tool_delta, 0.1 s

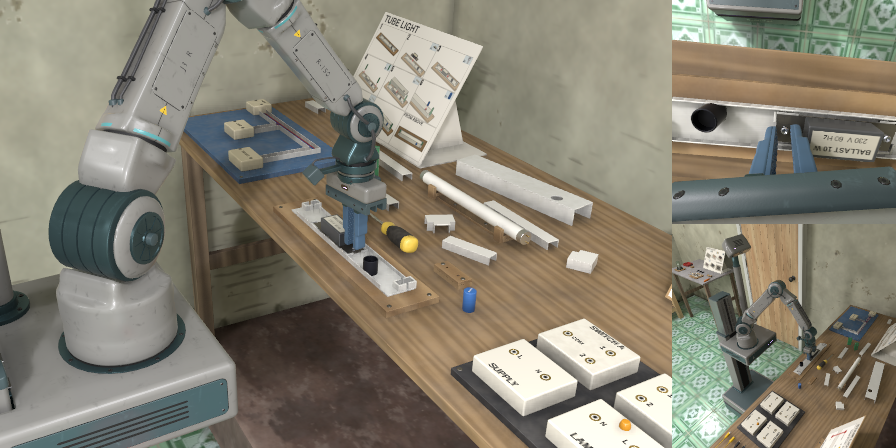R 38 640 1238, 0 100 0, -62 0 79, 14. Base. Camera 1528, 0 44 90, 100 -1 0

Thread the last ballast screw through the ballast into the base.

R501500500500500447500
